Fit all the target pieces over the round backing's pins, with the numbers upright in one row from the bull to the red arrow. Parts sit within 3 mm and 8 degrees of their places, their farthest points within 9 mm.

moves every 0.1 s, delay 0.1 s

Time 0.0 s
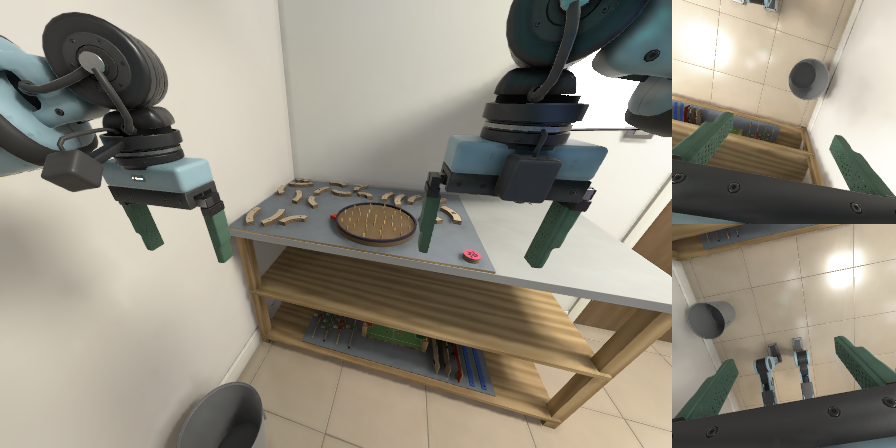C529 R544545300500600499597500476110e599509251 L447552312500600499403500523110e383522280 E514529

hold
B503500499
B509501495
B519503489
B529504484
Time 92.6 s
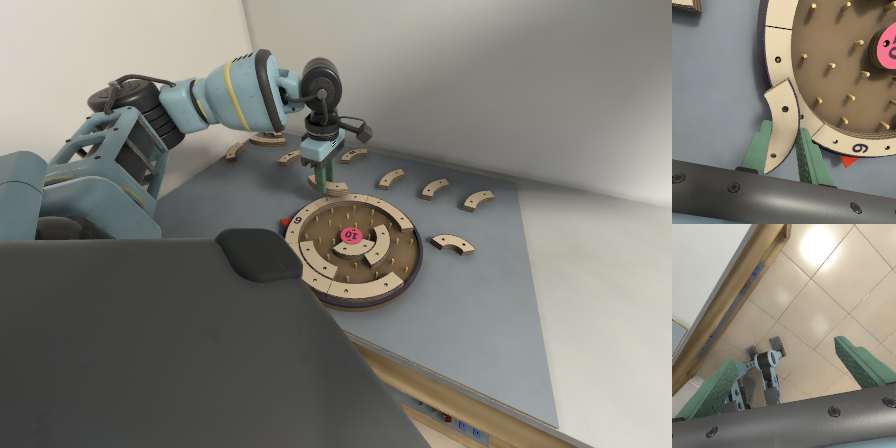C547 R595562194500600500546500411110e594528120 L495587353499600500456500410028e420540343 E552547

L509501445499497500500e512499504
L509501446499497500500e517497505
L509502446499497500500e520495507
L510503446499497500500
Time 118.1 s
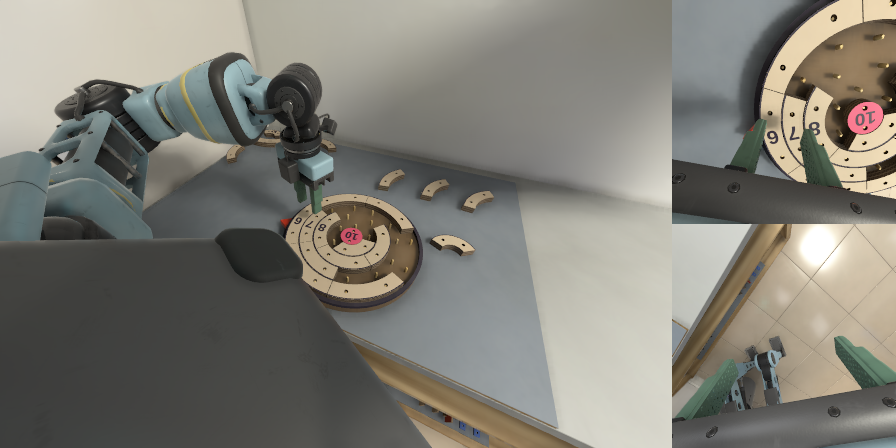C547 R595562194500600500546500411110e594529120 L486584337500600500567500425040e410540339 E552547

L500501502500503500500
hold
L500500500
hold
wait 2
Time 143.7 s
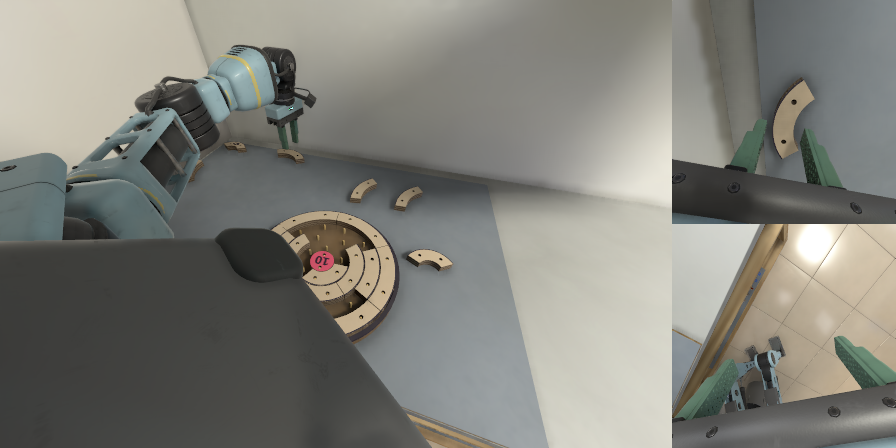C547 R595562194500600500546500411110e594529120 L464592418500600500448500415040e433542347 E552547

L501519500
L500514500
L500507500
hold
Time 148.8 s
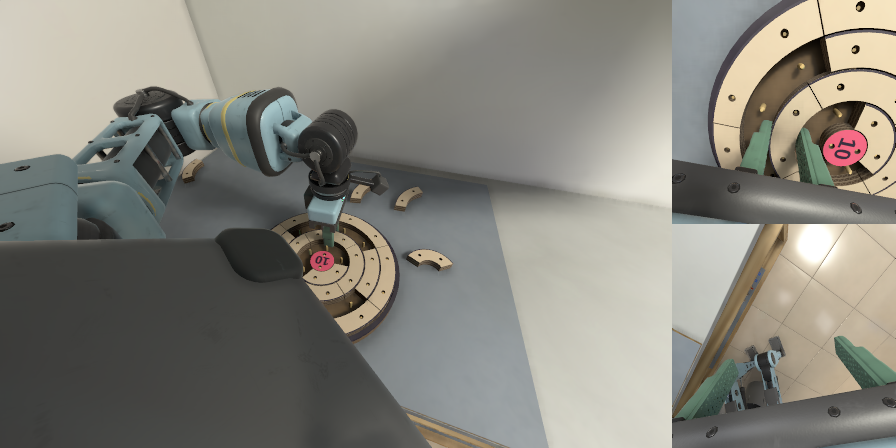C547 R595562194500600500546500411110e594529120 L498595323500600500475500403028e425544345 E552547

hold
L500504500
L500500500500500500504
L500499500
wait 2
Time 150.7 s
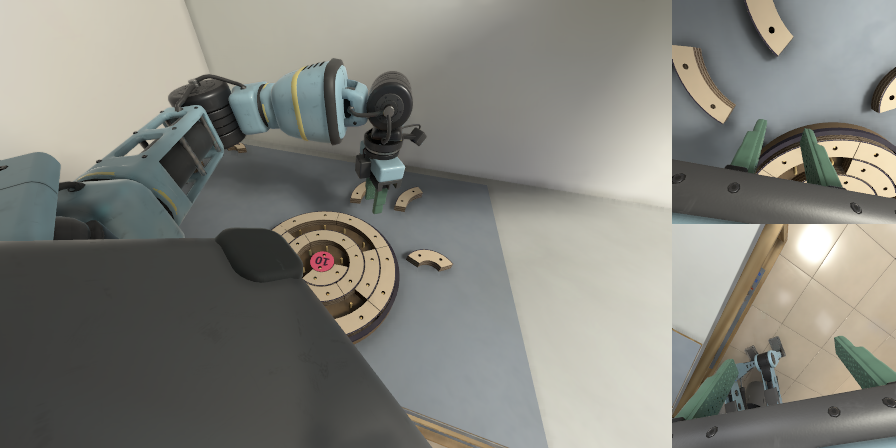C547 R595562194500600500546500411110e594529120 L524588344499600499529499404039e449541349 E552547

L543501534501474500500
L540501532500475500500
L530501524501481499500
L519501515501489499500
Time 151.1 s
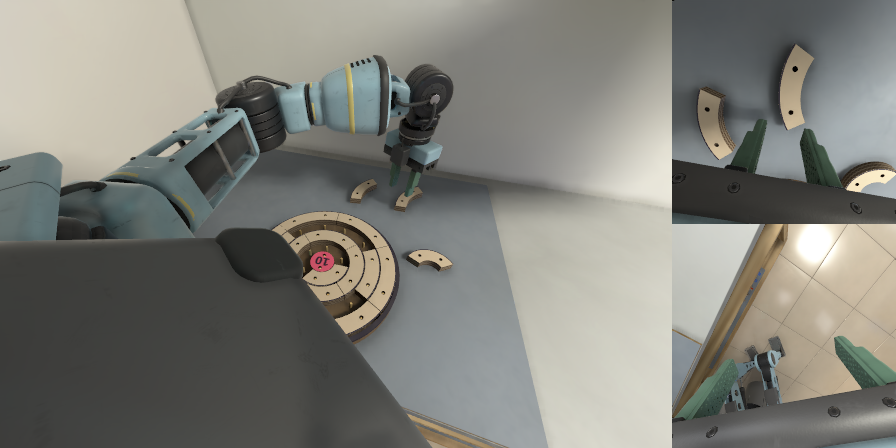C547 R595562194500600500546500411110e594529120 L543589358499600499563500422039e468541346 E552547

L509501507501495499500
hold
hold
L499500501500500500500
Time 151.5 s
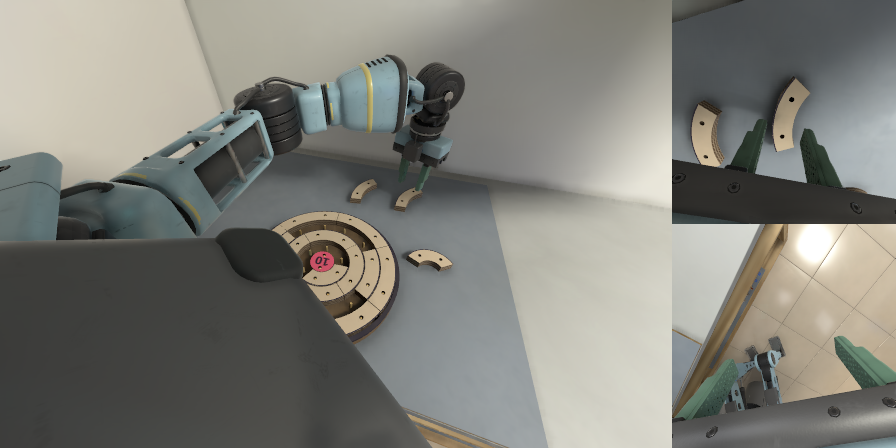C547 R595562194500600500546500411110e594529120 L548589362500600500571500429039e473541345 E552547

hold
L500500500
L501504500
L501509500
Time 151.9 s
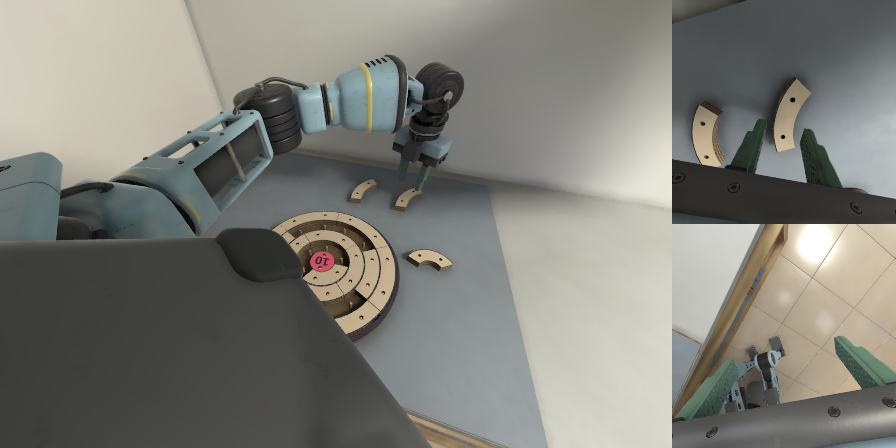C547 R595562194500600500546500411110e594529120 L548589362500600500571500429039e473541345 E552547

L500513500
L500514500
L500516500
L500517500
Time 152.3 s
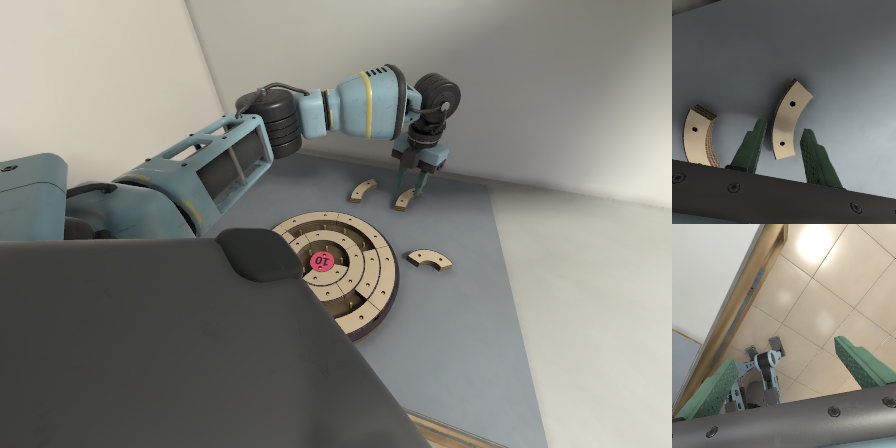C547 R595562194500600500546500411110e594529120 L548594362500600500571500429039e473544345 E552547

L500512500
L500506500500500500486
hold
hold
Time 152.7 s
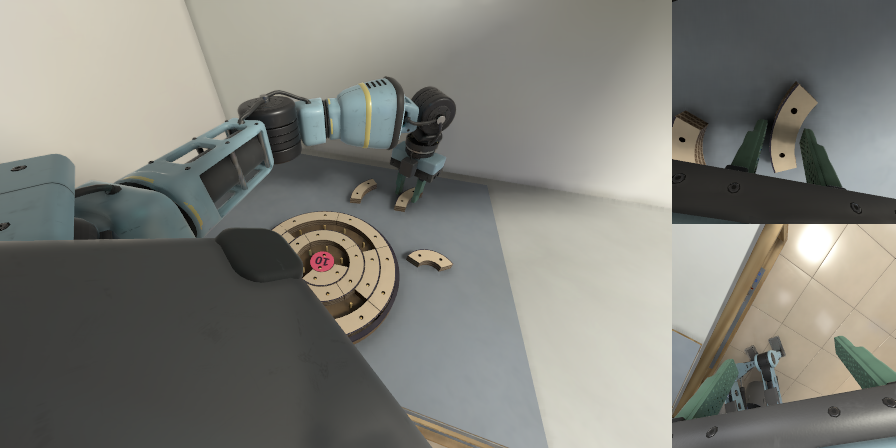C547 R595562194500600500546500411110e594529120 L548599362500600500571500429032e473546345 E552547

hold
L500499500
L500493500500500500497
L500484500
L500474500
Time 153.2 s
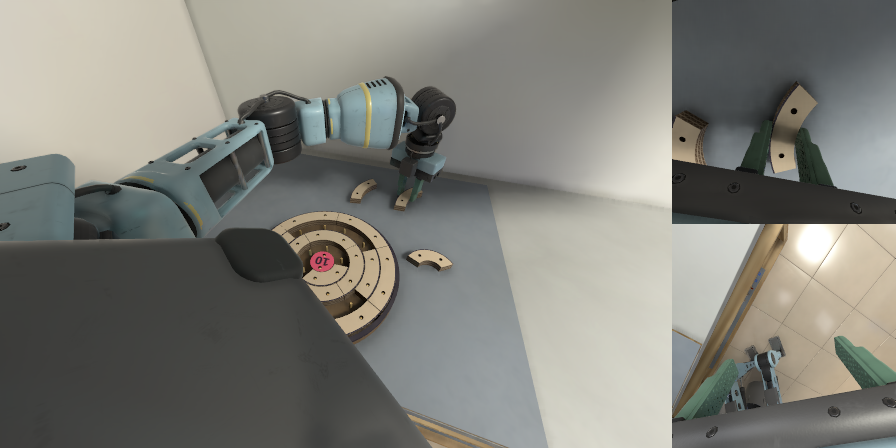C547 R595562194500600500546500411110e594529120 L548598362500600500571500429028e473545345 E552547

L499470499500501500500e499483500
L497478497500504500500
L493491493500509500500
L485499485500517501500
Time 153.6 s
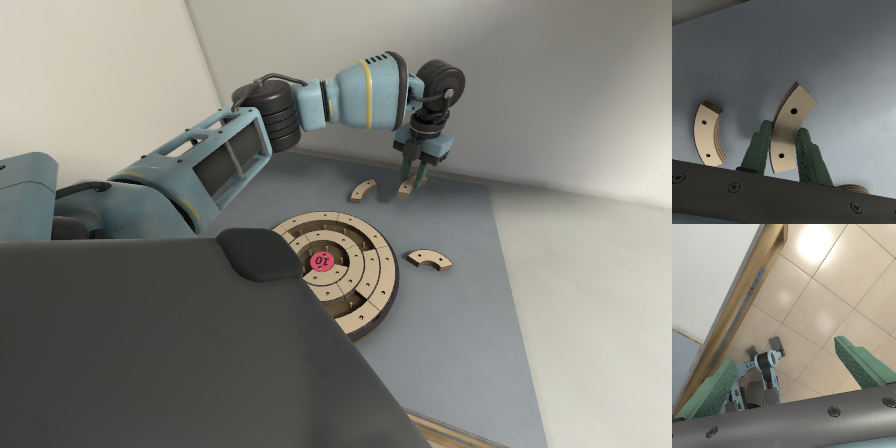C547 R595562194500600500546500411110e594529120 L547587361500600500569500427028e473540345 E552547

L479500478500525500500
L474500474500531500500
L473500472500533500500
L472500471500534500500
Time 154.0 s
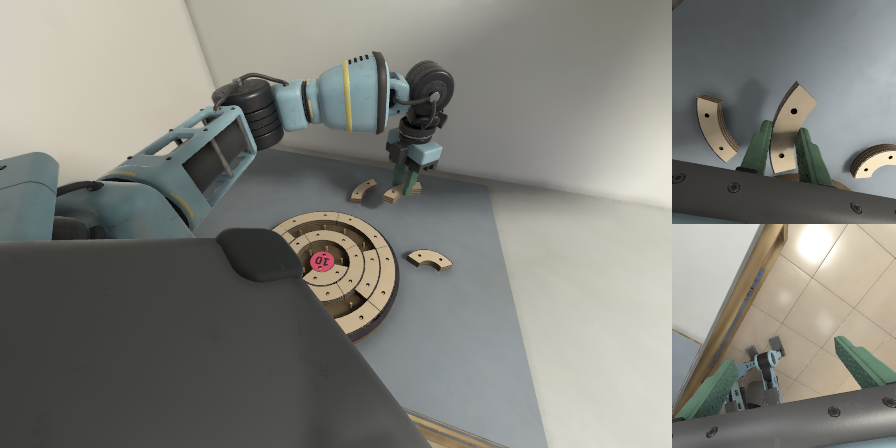C547 R595562194499600500546500411110e594529120 L539587353500600500540500408028e463541347 E552547

L472500471500535501500
L472500471500535501500
L472501471499534500500
L472501471499534500500e475499500
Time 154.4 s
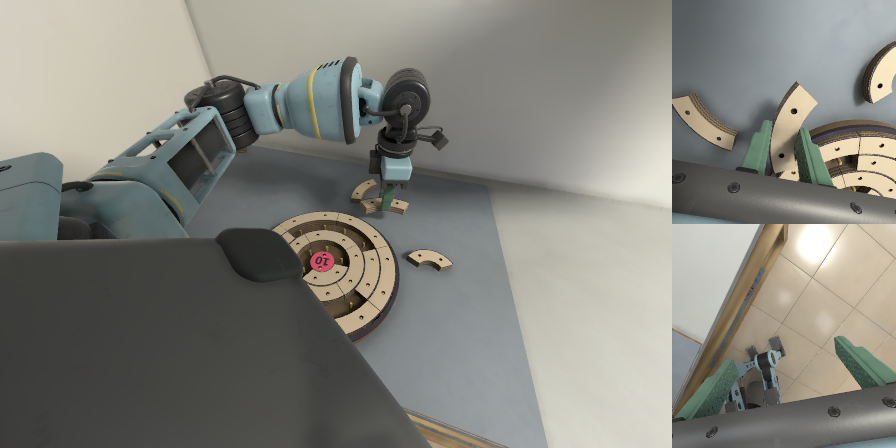C547 R595562194499600500546500411110e594529120 L527587340500600501488501401028e451541349 E552547

L472502471500534501500e479499499
L476503474500530501500e482500499
L480504479499525500500
L487504486499516500500
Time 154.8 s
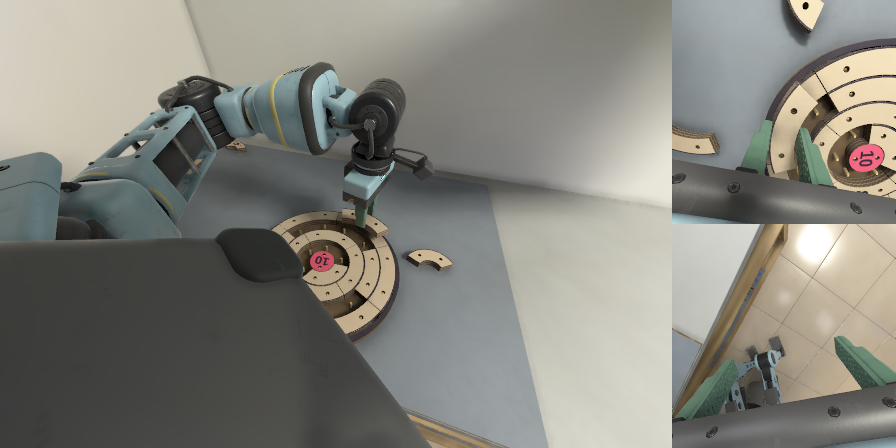C547 R595562194500600500546500411110e594529120 L515587328500600501442501418028e442541348 E552547

L493502493500508501500
L498501498500503501500
hold
L500500500
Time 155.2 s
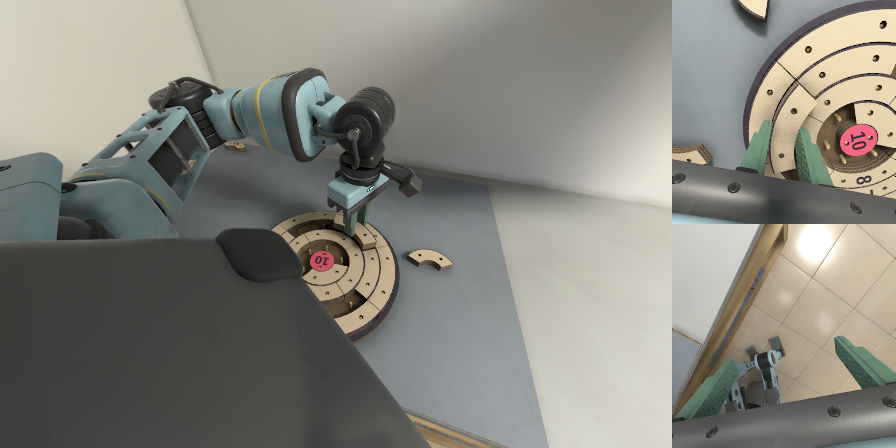C547 R595562194499600500546500411110e594529120 L511588324500600500430500429028e439541348 E552547

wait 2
L500501500
L499503500500499500500
L499505500
L500506500
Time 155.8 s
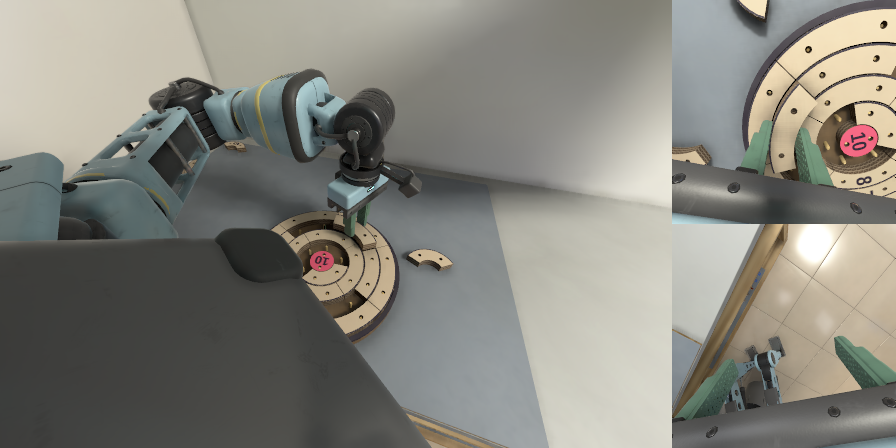C547 R595562194500600500546500411110e594529120 L511589324500600500430500428028e439542348 E552547

L500508500
L500509500
L500510500
L500511500
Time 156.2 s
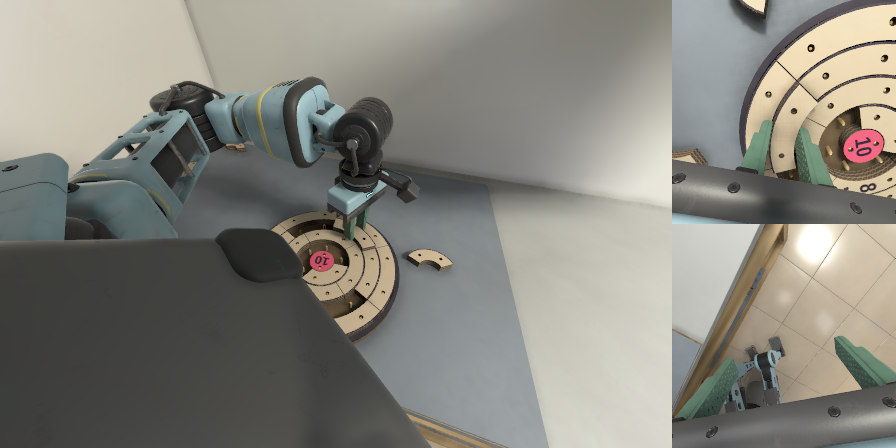C547 R595562194500600500546500411110e594529120 L511592324500600500430500428028e438543348 E552547

L500509500500500500500
hold
hold
L500504500
L500500500500500500504
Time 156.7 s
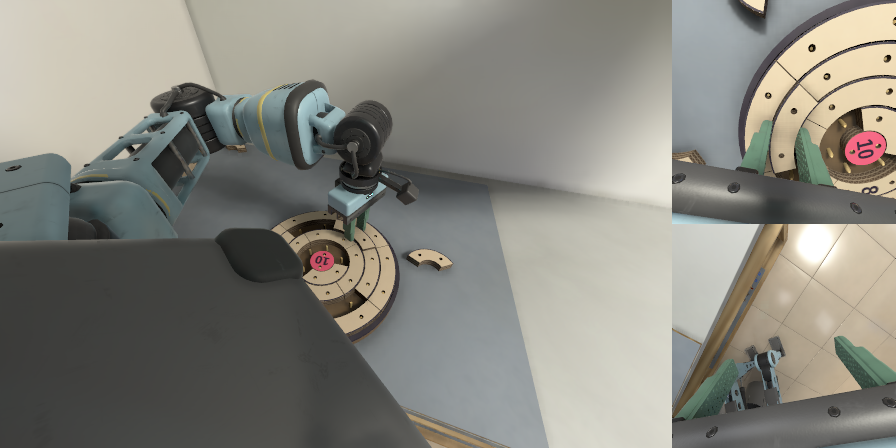C547 R595562194500600500546500411110e594529120 L511593324500600500430500428028e438543348 E552547

L500499500
hold
hold
L500499500
L500494500
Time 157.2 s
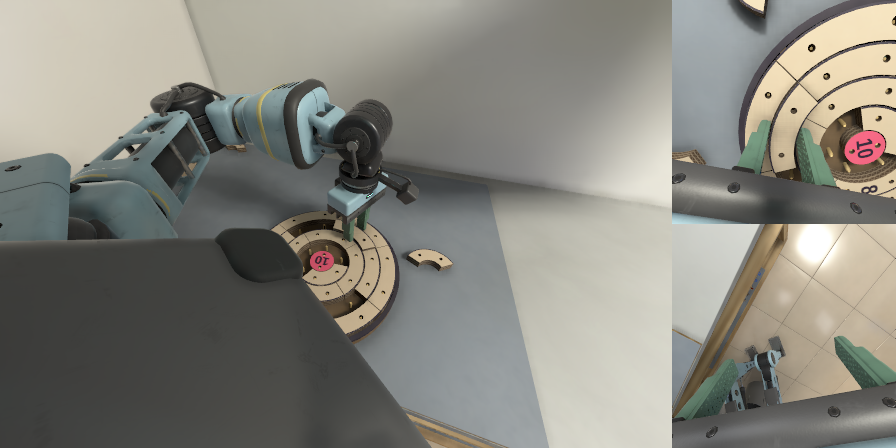C547 R595562194500600500546500411110e594529120 L511592324500600500430500428032e438543348 E552547

L500490500
L500492500
hold
hold
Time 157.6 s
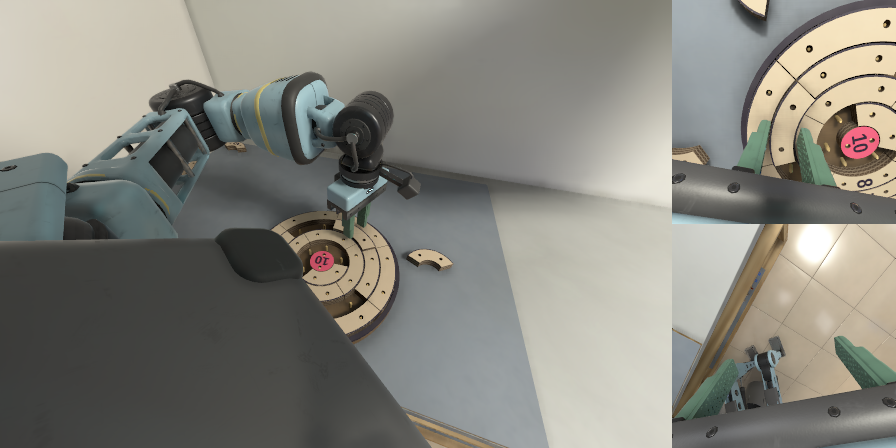C547 R595562194500600500546500411110e594529120 L511589324500600500430500428032e438542348 E552547

L500500500500500500481
hold
hold
hold
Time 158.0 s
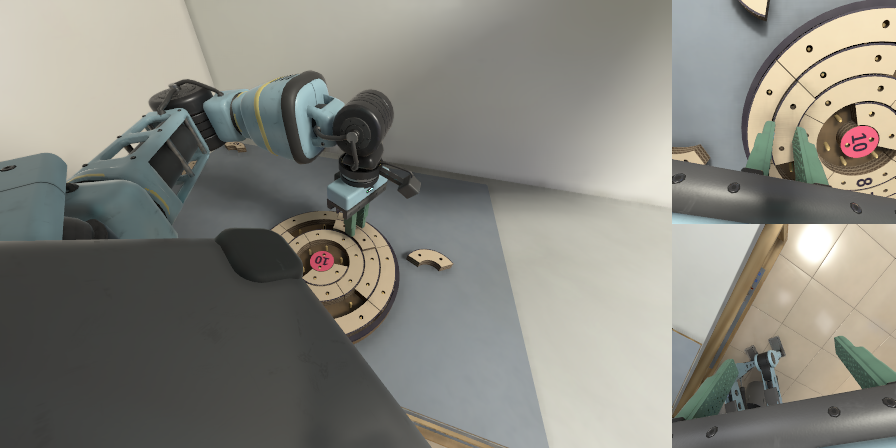C547 R595562194500600500546500411110e594529120 L511589324500600500430500428014e438542348 E552547

L500501500
L500504500
L500508500
L500509500
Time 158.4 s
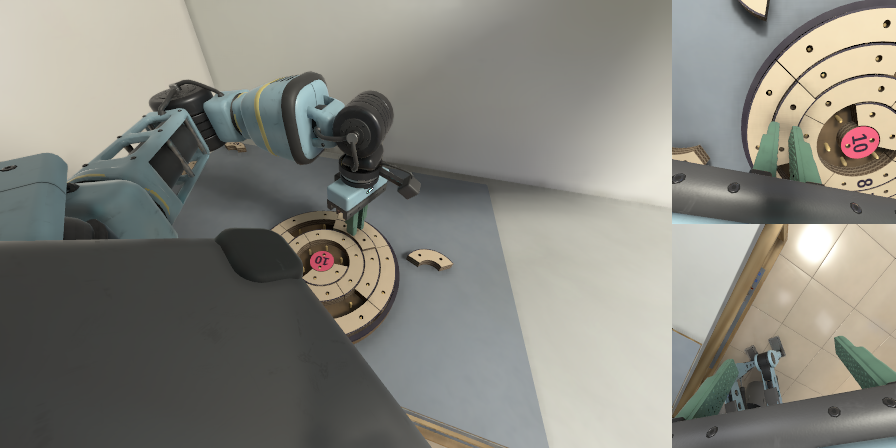C547 R595562194500600500546500411110e594529120 L511590324500600500430500428013e438542348 E552547

L500509500
L500509500
L500509500
hold
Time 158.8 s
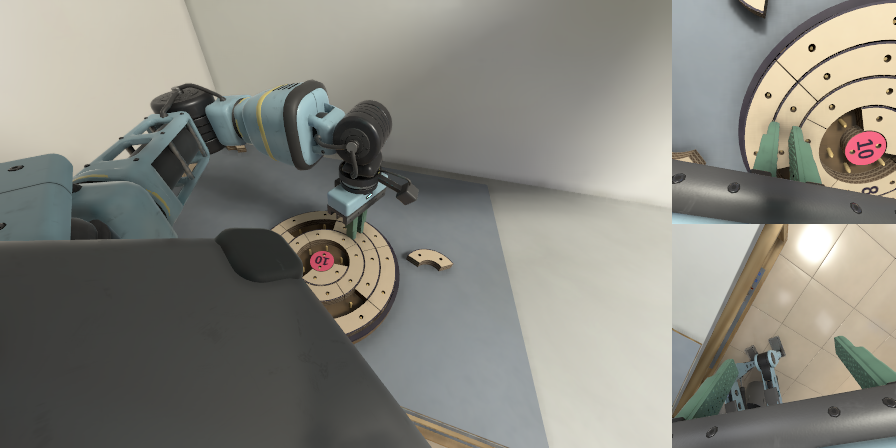C547 R595562194500600500546500411110e594529120 L511593324500600500430500428013e438544348 E552547

L500510500
hold
hold
L500502500
L500495500e499495500
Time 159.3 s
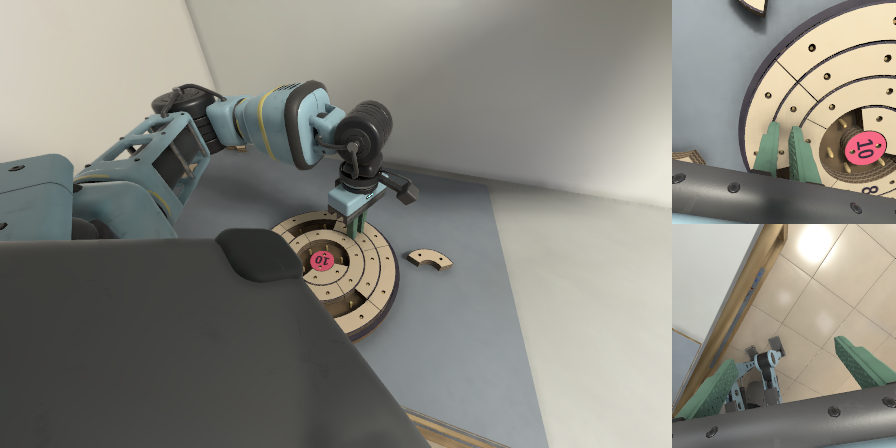C547 R595562194500600500546500411110e594529120 L511593324500600500430500428013e438544348 E552547

L501489500e500492500
L504485499500498499528
L514490496500494500500
L525497493500490500500
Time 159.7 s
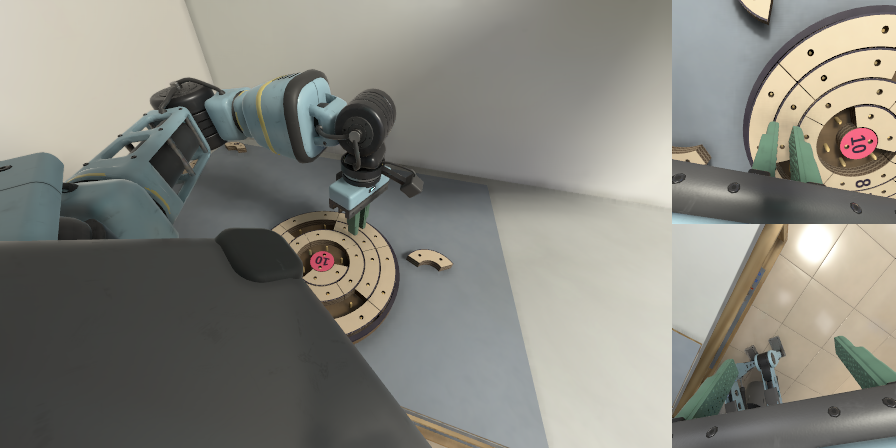C547 R595562194500600500546500411110e594529120 L512588324500600500432500427021e439542348 E552547

L537500490500486500500
L545500488500483500500
L548500487500482500500
L548501487500482500500e548496493
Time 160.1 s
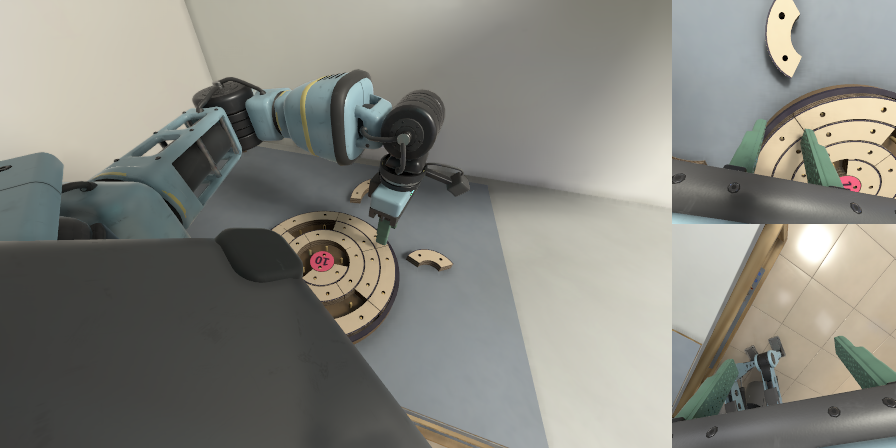C547 R595562194500600500546500411110e594529120 L529588319500600500450500413041e456542348 E552547

L544501488500483500500
L539501490500485499500
L527502493500489499500
L514501496500494499500
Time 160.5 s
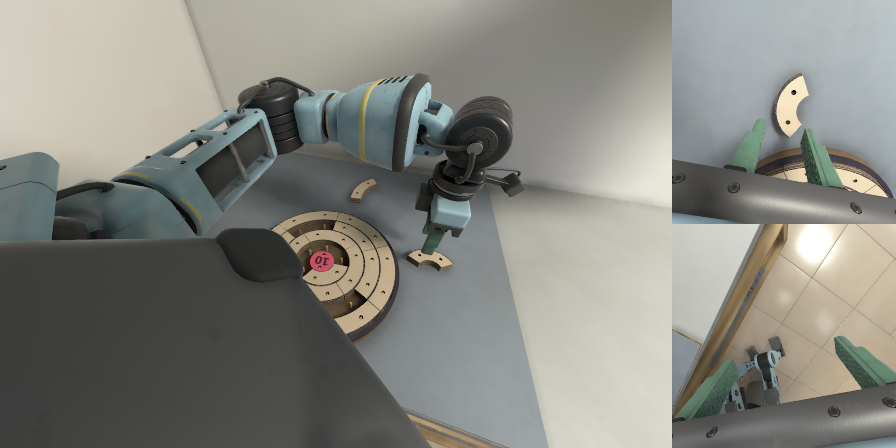C547 R595562194500600500546500411110e594529120 L547589314500600500472500404041e475540344 E552547

L505500499
L501500500
L500500500500500500500
hold
L500501500
L500505500
